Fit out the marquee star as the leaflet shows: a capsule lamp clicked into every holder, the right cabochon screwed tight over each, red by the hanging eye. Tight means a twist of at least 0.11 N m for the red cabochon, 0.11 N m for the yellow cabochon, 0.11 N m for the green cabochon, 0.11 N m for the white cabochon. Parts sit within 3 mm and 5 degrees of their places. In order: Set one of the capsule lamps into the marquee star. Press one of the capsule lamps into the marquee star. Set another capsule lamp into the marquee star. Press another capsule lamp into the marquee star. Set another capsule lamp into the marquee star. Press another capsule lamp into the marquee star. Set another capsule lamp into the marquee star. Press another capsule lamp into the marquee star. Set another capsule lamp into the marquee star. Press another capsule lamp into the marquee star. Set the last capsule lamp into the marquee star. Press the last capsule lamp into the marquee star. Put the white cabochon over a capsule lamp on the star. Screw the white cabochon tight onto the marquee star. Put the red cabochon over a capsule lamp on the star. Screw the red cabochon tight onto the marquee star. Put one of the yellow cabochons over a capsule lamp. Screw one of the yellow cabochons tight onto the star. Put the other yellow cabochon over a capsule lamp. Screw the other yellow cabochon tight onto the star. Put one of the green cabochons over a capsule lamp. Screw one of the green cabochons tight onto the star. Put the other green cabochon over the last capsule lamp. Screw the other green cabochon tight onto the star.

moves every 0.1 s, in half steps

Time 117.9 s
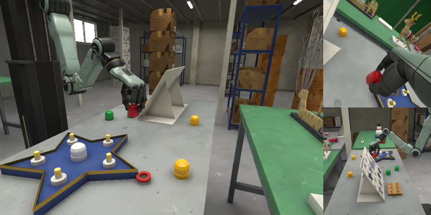C516 R473550419500600500589500454023t520527649i520584650m508554576r487552568e390538478

R501500498 B511499441
B512499438
B512499436
B512499435
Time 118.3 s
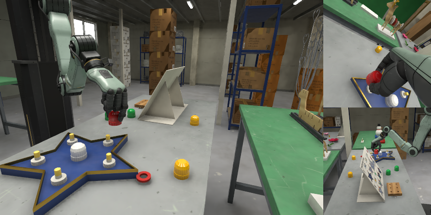C516 R459550395500600500578500438023t520527649i520584650m508554576r487552568e388538468

B512499434
B512499435
B511499437
B511499439
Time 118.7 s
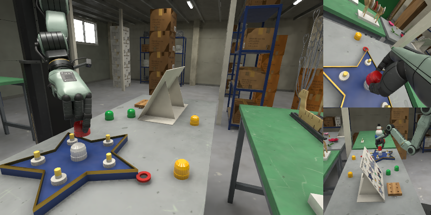C516 R439550373500600500564500423023t520527649i520584650m508554576r487552568e385538459

B511499442
B510499446
B509499451
B508499457
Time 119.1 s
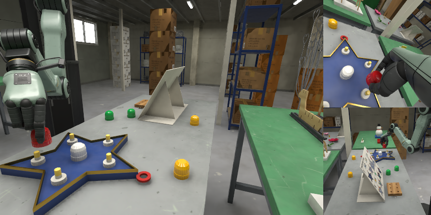C516 R419550357500600500550500414023t520527649i520584650m508554576r487552568e380538451

Rt500511498 B507500463
B506500469
R501500503 B504500476
B503500483
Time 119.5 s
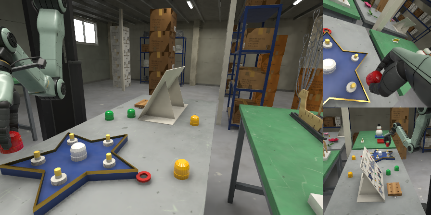C516 R407551350500600500542500409023t519527649i520584650m508554576r487552568e377538447

R502498501 B502500491
R502498501
hold
hold
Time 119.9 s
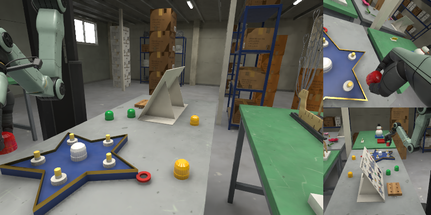C516 R405550349500600500540500408023t519527649i520584650m508554576r487552568e377538447

hold
hold
R518500503500492500500
R538500507500482500500
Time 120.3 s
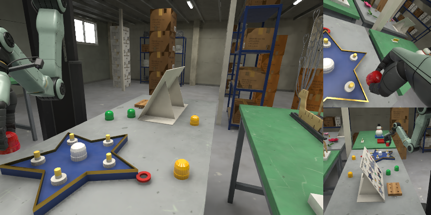C516 R408550350500600500544500410023t519527649i520584650m508554576r487552568e377538447

R556500510500468500500
R570500514500456500500
R572500515500448500500
R568500513501446498500
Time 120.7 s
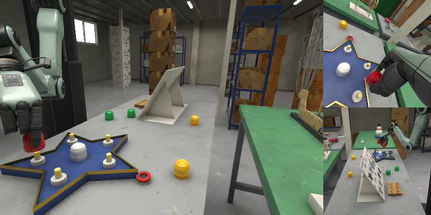C516 R422550353500600500572500431023t519527649i520584650m508554576r487552568e380537443

R564500512501444498500
R563500511501442498500
R560500512501444498500
R560500512501444498500
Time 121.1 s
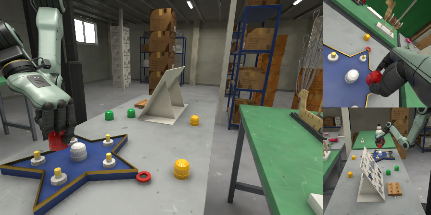C516 R436551356500600500595500468023t519527649i520584650m508554576r487552568e384533435

R560500512501444498500
R563500511501444498500
R563502511501444498500
R566504512501444498500
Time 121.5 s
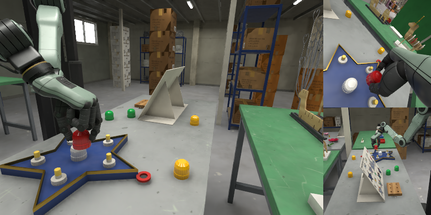C516 R450551359500600500599500511023t519527649i520584650m508554576r487552568e391527426

R570508514501448498500
R570512514500454500500
R554518510500464500500
R534520506498478499500
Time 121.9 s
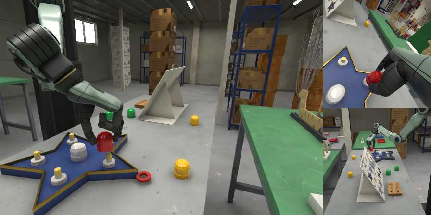C516 R464555361499600501591500542023t519527649i520584650m508554576r487552568e401520418

R516514502498490499500
hold
hold
hold
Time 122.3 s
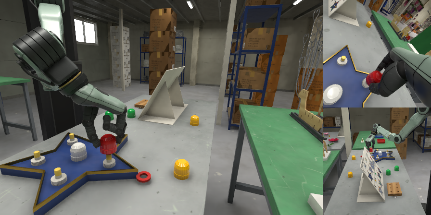C516 R465556362500600500590500545023t519527649i520584650m508554576r487552568e402519418

R497514501
R497530501
R497536501
R499532502
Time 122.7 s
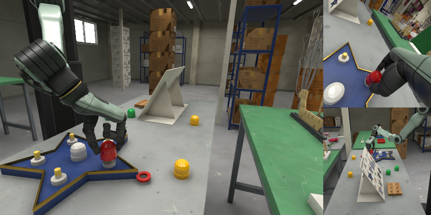C516 R465562362500600500590500544023t519527649i520584650m508554576r487552568e402520419

R499526502
R500518500
R500514500
R500512500
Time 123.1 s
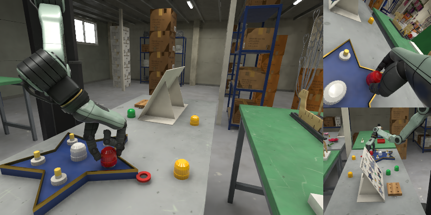C516 R465566362500600500590500544023t519527648i520584650m508554576r487552568e401520420

R500508500
hold
hold
R500502500500536500500
R500502500500570500500
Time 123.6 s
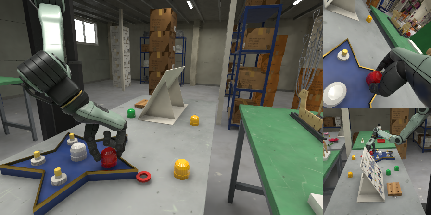C516 R465567362500600500594500534023t519526649i520583650m508554576r487552568e400523422

R500502500500580500500
R500502500500580500500
R500502500500578500500
R500502500498574499500
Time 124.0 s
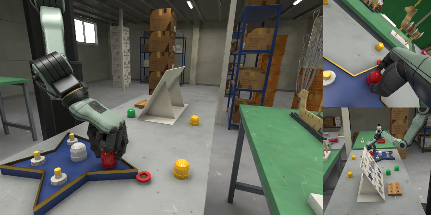C516 R465567362500600501597500475023t519527648i520584650m508554576r487552568e395532436

R500502500498570499500
R500502500499568502500
R500502500499568502500
R500502500497568501500
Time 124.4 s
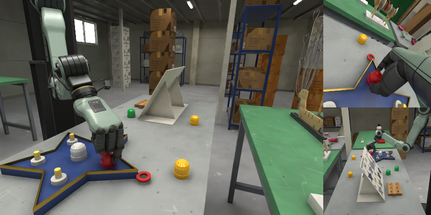C516 R465567361500600501571501429023t519526649i520583650m508554576r487552568e394536446

R500502500498566499500
R500502500500566500500
R500502500499566502500
R500502500499566502500
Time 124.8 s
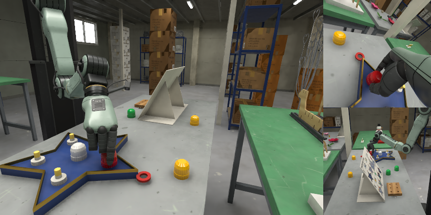C516 R465567361501600500528500404023t519527648i520583650m508554576r487552568e397536450

R500502500499570502500
R500502500499574502500
R500502500501576503500
R500502500502580501500
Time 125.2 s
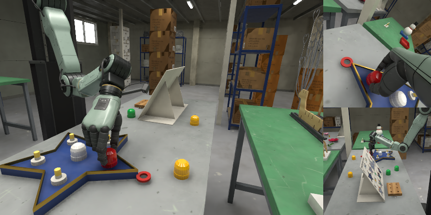C516 R465567361501600500473500404023t519527648i520584650m508554576r487552568e406532447

R500502500502582501500
R500502500501582503500
R500502500501580503500
R500502500501562503500t501506499i501494499
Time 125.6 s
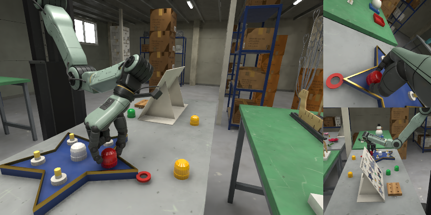C516 R465567361501600500422500438023t518527648i520584650m508554576r487552568e420523438

R499500502501534503500t501500500i500499500
R499498502502506501500t500499500i500501500
R499500502500482500500
R499500502500458500500t500499500i500501500
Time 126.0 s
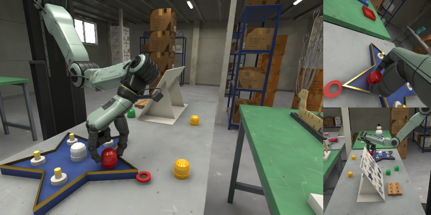C516 R464567361500600500417500444026t519525649i520585650m508554576r487552568e422521436

R502500501500434500500t500499500i500501500
R500500500500422500500t500495500i500505500m500500501r500500501
R500500500501418498500i500507499m500499506r500498505
R500500500499420497500t501497500m500500507r500497508
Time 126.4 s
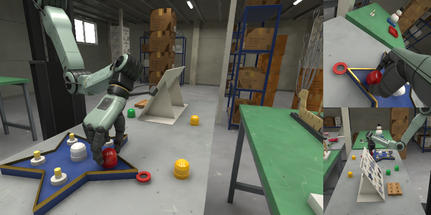C516 R465567362499600501460501408031t519522649i520590650m508553578r487551569e410530445

R498500499499424497500i500502500m500500507r500497508
R500500500499428497500m500500507r500499506
R500500500499430497500m500499506r500500504
R498500499501432498500m500499505
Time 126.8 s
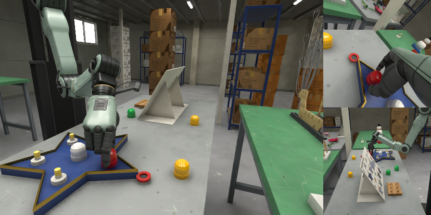C516 R465567362499600500516500401033t519521649i519592650m508553587r487549578e399536449

R498500499501432498500r500500502
R500500500501434498500
R501500498501436498500
R501500498501434498500
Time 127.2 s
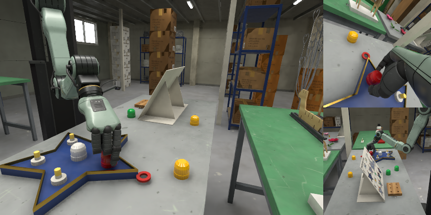C516 R465567362499600500562501422032t519521649i520592650m508552589r487549580e394536448

R500500500501434498500
R498500499501434498500
R498500499503432499500
R501498498503430499500
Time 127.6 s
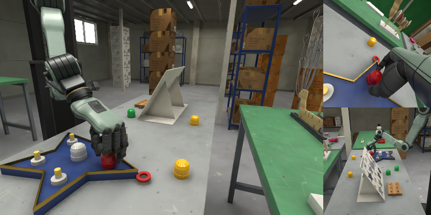C516 R465567362499600499593501463032t519521649i520592650m508552589r487549580e394534440

R501500498503426499500
R500500500503424499500
R500498500503422499500
R500498500503418499500i500499500
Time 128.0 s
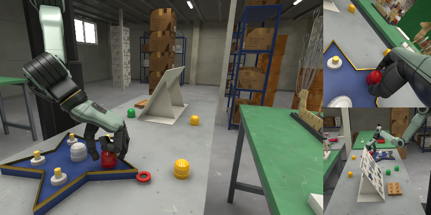C516 R465567362500600499598500521032t519521649i520592650m508552589r487549580e398526426

R498498499502420501500t500504500i500495500
R498498499502422501500t500505500
R500496500504430502500i500495500
R502496501502452501500t500504500i500495500
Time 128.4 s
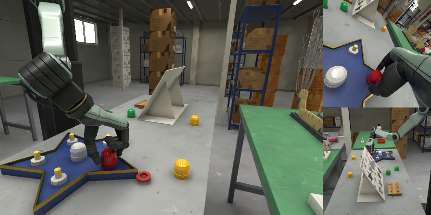C516 R465567362501600500569500572026t520525649i520587650m508552589r487549580e407512412

R500498500502474501500t500503500i500494500
R499498502501488503500t500499500i501494500
Rt500502499i501496499
Rt500507499i501492498m500500497r500500497
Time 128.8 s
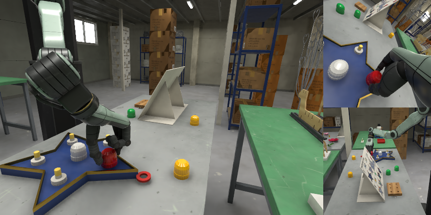C516 R465567362500600500560500580025t519524649i520584651m508552589r487549580e410508409

Rt501513498i501489497m500499496r500500496
R498498499
Rt501512498i502488498m500500496r500500497
Rm500500496r500500497
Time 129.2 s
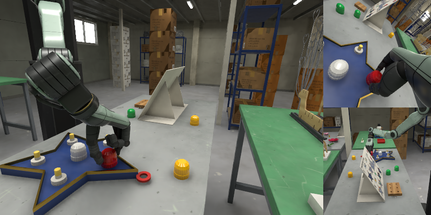C516 R465567362500600500560500580022t520526648i520584650m508551585r487549576e410508409

Rm500500496r500500497
Rm500500496r500500497
R498498499m500500496r500501497
hold
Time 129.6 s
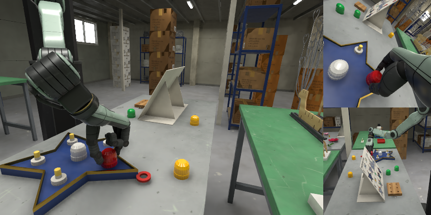C516 R465567362500600500560500580023t519526648i520584650m508552580r487549572e410508409

Rm500501497r500501497
hold
Rm500501498r500501497
R498498499500522500500m500502498
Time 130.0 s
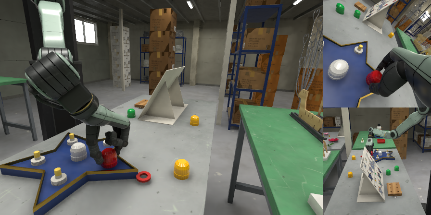C516 R465567362500600500560500580023t519527648i520584650m508553577r487550569e409508409

R498498499500552500500
R498498499498570499500
R498498499498578499500
R500498500498582499500
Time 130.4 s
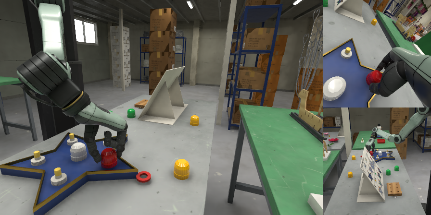C516 R465567362499600500590500543024t519527648i520584650m508555575r487551568e401520420

R500498500498584499500
R498498499498582499500
R500498500498578499500
R500498500498574499500
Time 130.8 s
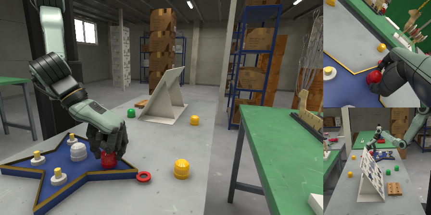C516 R465567361499600501598501482024t519527648i520584650m508555575r487551567e395531435

R497498501498572499500
R500498500498570499500
R500498500500568500500
R499498502499568502500
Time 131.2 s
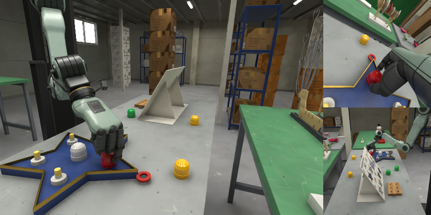C516 R465567361500600501575500434024t519527648i520584650m508555575r487551567e393536445

R499498502497568501500t503511498i501488497r499501500
R500498500497568501500
R500498500499568502500
R499498502499568502500
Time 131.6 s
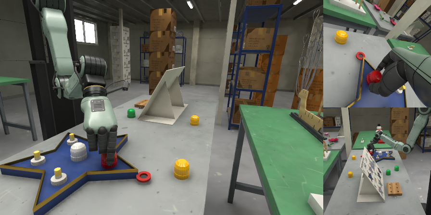C516 R464567361501600501531500405024t521527649i520584650m508555575r486552567e396536450

R500498500499568502500
R502498501499570502500
R502498501499574502500
R500498500501576503500
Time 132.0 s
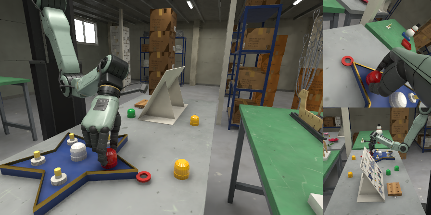C516 R464567361501600500477500403024t521526649i520584650m508555575r486552567e405533447

R502498501501580503500
R502498501501582503500
R502498501501580503500
R502498501501570503500t501508499i501493499
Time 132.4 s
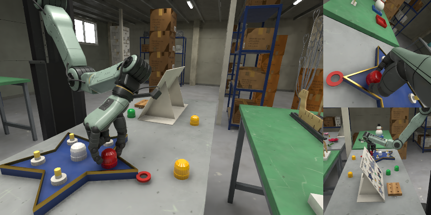C516 R464567361501600500425500434024t520526649i520584650m508555575r486552567e419524439

R500496500501542503500t500502500i500498500
R500496500502512501500t500499500i500501500
R500498500500488500500
R500498500500466500500t501499500i500501500
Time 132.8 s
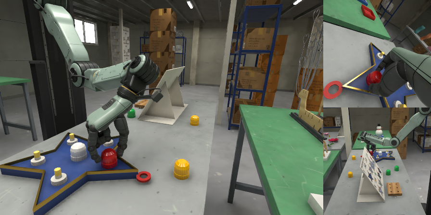C516 R464567361500600500416500446026t520525649i520585650m508555575r486552567e422520436

R501500503500440500500i500501500
R499502502500424500500t500496500i500504500
R497502501500418500500t500495500i500506500m500499505r500498504
R500500500500418500500t499497500m500499507r500499506
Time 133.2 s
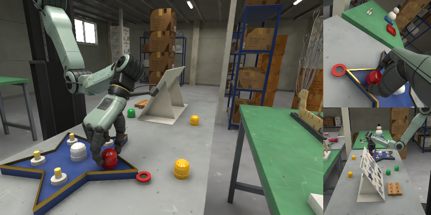C516 R465567361500600501455500411031t520522649i520589650m508554576r486551568e411530444

R500500500501422498500m500500507r501499506
R500500500499426497500m499500507r501499507
R500502500499428497500m499499506r501499506
R500502500501432498500m500499505r500499505
